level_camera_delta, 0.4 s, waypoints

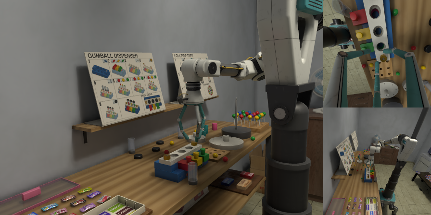R 126 314 1106, 0 100 0, -20 0 98, 44, tips 0 -29 200, 25 14 200, -24 14 200. Base. Camera 1235, -1 16 99, 100 4 0

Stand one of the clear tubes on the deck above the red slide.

R471512326501495500506t500497500i503502500m497502500 B500500500
